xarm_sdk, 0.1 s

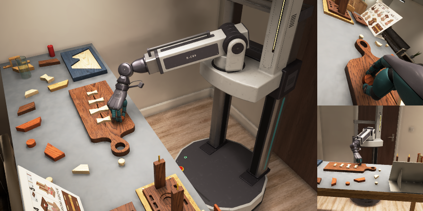R 563 -207 43, 0 3 -100, 92 40 2, 25, tips 15 27 122, 23 66 123, 7 67 123, -8 28 64, -17 31 56. Base. Camera 1156 814 1018, -50 -61 -61, -76 64 -2
arm.set_servo_cartesian([563.2, -207.2, 43.0, 179.1, -1.5, 113.8])
arm.set_gripper_position(227)
arm.move_thumb(14.7, 26.7, 121.7)
arm.move_index(23.4, 65.6, 122.8)
arm.move_middle(6.6, 67.4, 122.8)
arm.move_ring(-7.8, 28.5, 64.2)
arm.move_little(-16.6, 31.1, 56.2)
base.move(0.0, 0.0, 0.0)

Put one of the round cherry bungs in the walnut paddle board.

arm.set_servo_cartesian([563.3, -207.4, 42.3, 179.0, -1.5, 113.8])
arm.set_gripper_position(220)
arm.move_thumb(15.2, 26.2, 121.7)
arm.move_index(23.4, 66.5, 122.8)
arm.move_middle(6.1, 68.0, 122.8)
arm.move_little(-15.6, 31.1, 56.2)
base.move(-0.2, 0.1, 0.0)
